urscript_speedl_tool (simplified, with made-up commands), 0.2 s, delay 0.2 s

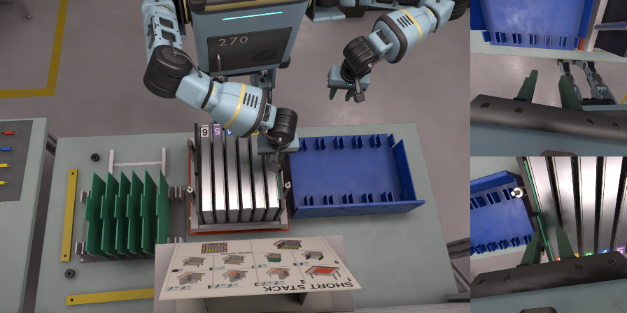R 128 1056 418, 0 100 0, -100 0 -5, 26. L 336 1019 607, 0 100 0, -99 0 11, 39. Base. Camera 2119, 1 93 37, 100 -1 0

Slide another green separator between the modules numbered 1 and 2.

right: speedl(in_tool([0.071, 0.213, 0.002, 0.00, 0.00, 0.00]), a=5)
right: rq_move(194)
left: speedl(in_tool([0.000, 0.000, 0.000, 0.00, 0.00, 0.00]), a=5)
left: rq_move(165)
set_base([0.000, 0.000, 0.00])
